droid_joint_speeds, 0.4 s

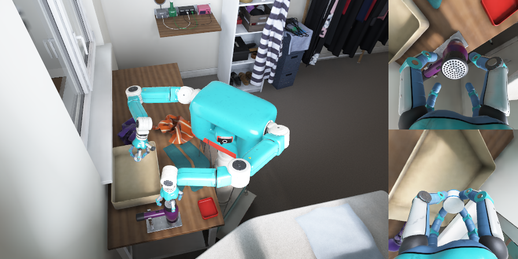R joints 44 74 -36 129 67 -90 106, 428 -332 206, 37 -4 -93, 63 -72 28, 33, tips 0 -23 123, 23 0 122, 0 24 122, -23 0 122. L joints 99 16 -81 55 -81 83 -156, 542 -13 222, 5 -4 -100, -82 57 -7, 80, tips 0 46 123, 47 0 123, 0 -47 123, -47 0 123. Torso joints 437. Base. Camera 952 431 1382, -54 -39 -74, -58 81 0

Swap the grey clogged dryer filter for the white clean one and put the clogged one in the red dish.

[0.00, 0.00, 0.00, 0.00, 0.00, 0.00, 0.00, 0.85, 0.000, 0.000, 0.000, 0.000, 0.000, 0.000, 0.000, 0.000, 0.000, 0.000, 0.000, 0.000, -0.07, -0.24, -0.04, -0.42, 0.05, 0.09, -0.16, 0.37, 0.000, 0.000, 0.000, 0.000, 0.000, 0.000, 0.000, 0.000, 0.000, 0.000, 0.000, 0.000, 0.000, 0.000, 0.000, 0.000]
